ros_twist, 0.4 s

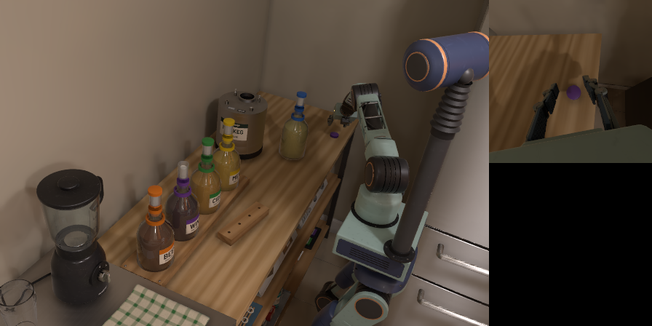R 386 -765 76, 29 -60 -75, -91 -42 -1, 60. Base. Camera -101 1319 1219, 34 -75 -56, -88 -47 9

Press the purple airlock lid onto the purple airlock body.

twist: {linear: {x: 0.002, y: 0.003, z: -0.043}, angular: {x: 0.00, y: 0.00, z: 0.00}}
gripper: {position: 0.060}
cmd_vel: {linear: {x: 0.000, y: 0.000}, angular: {z: 0.000}}
